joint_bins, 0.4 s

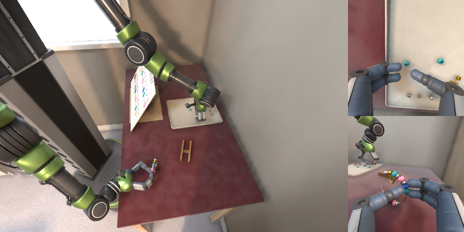R joints 14 3 40 86 -86 -55, 473 -94 58, 80 60 1, 59 -79 16, 5, tips 0 -12 129, 12 11 130, -12 10 131. L joints 2 29 40 -34 -92 -54, 566 296 26, 0 0 -100, -53 85 0, 16, tips 0 17 129, 12 -16 130, -12 -17 131. Torso joints 755. Base. Camera 625 -303 732, -20 61 -77, 94 35 2

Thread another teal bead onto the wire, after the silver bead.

128 128 128 128 128 128 0 128 128 128 128 128 128 128 128 128 128 128 128 128 128 128 33 128 128 128 128 128 128 128 128 128 128 128 128 128
